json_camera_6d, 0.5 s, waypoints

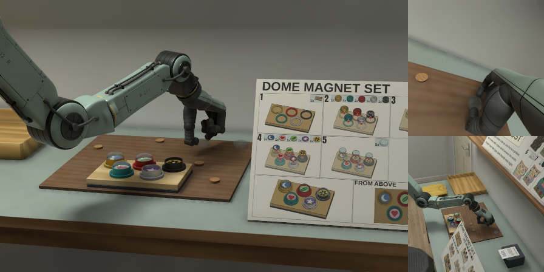R -2 18 1776, 3 95 32, 65 -26 72, 17, tips 23 30 129, 23 81 131, 8 52 83, -13 49 74. Base. Camera 622, -3 -95 -32
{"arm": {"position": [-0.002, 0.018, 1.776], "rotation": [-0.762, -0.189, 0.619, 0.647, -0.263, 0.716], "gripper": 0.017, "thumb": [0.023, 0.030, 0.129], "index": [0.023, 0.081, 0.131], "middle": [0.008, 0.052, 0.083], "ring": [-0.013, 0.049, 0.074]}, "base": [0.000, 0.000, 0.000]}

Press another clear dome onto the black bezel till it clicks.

{"arm": {"position": [-0.039, 0.008, 1.679], "rotation": [-0.762, -0.189, 0.619, 0.647, -0.261, 0.716], "gripper": 0.002, "thumb": [0.023, 0.038, 0.127], "index": [0.024, 0.072, 0.128], "middle": [0.008, 0.052, 0.078], "ring": [-0.013, 0.050, 0.069]}, "base": [0.000, 0.000, 0.000]}
